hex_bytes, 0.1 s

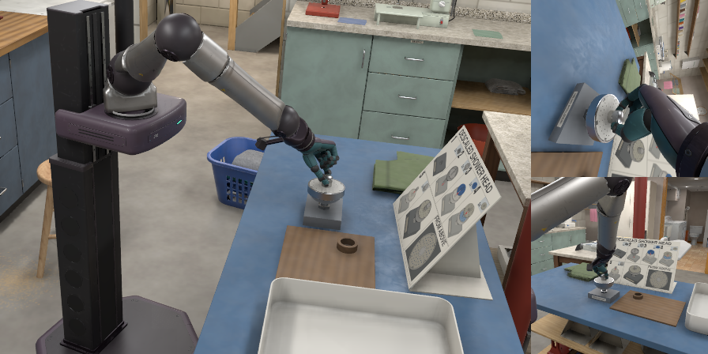R 219 755 1554, 49 85 -19, 37 -1 93, 10, tips 14 30 124, 17 64 124, 7 45 63, -11 43 56, -22 41 51. Base. Camera 1701, 3 44 90, 100 -7 0

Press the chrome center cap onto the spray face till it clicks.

7F97FD804800800800FFF800800800800800800800800800800800800800800800800800800
